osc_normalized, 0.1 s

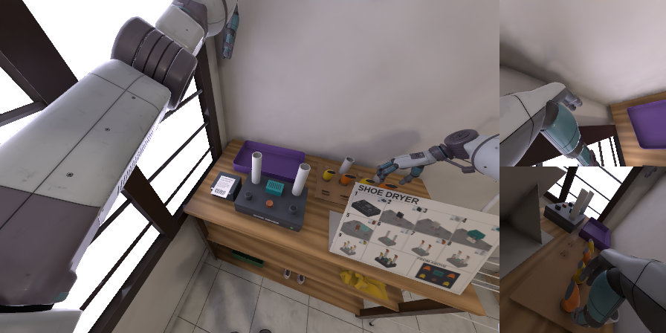R 594 -695 111, 0 -1 -100, 39 92 -1, 62, tips 21 17 153, 34 99 155, 9 99 155. L 924 47 549, -26 22 -94, -96 -4 26, 119, tips 21 14 152, 30 -130 154, 6 -130 154. Base. Camera 131 -4 713, 69 -3 -72, -5 -100 0

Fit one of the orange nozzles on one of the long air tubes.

[0.000, -0.001, -0.070, 0.000, 0.000, 0.000, -0.04, 0.000, 0.000, 0.000, 0.000, 0.000, 0.000, 0.000, 0.000, 0.000, 0.000, 0.000, 0.000, 0.000, 0.000, 0.000, -1.00, 0.000, 0.000, 0.000, 0.000, 0.000, 0.000, 0.000, 0.000, 0.000, 0.000, 0.000, 0.000]
